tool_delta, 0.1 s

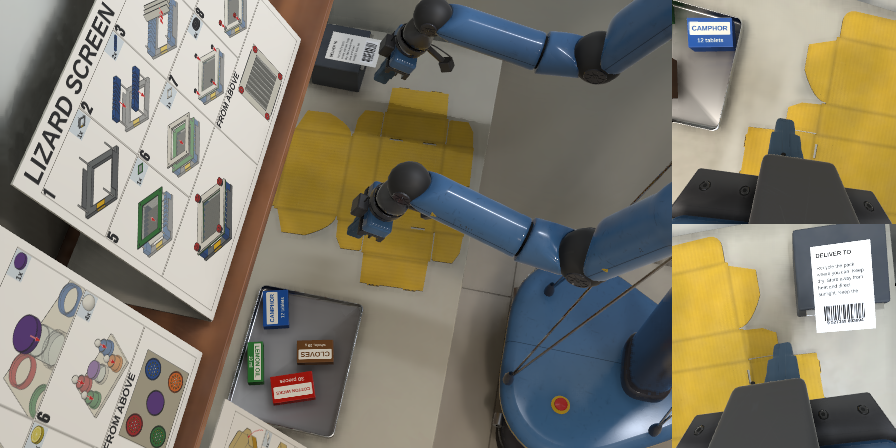R 50 1518 1146, -42 91 6, 16 1 99, 0. L -9 1516 778, -42 91 6, 17 1 99, 0. Base. Camera 2506, -3 89 46, 100 3 0

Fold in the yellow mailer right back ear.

R501495499499500500501 L500495501499500500501 B501502500
